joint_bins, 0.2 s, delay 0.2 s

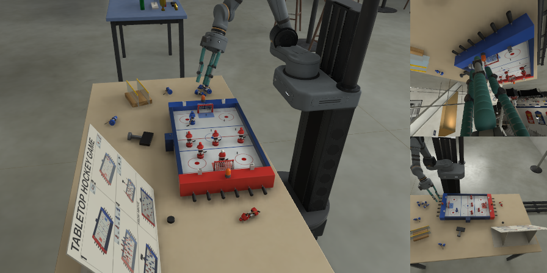R joints 77 -70 14 129 50 35 21, 468 -71 135, 36 39 -85, -93 4 -37, 34. Torso joints 704. Base. Camera 723 1248 739, -16 -82 -55, -98 19 1

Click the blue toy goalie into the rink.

134 140 142 110 109 155 92 68 128 128 128 128
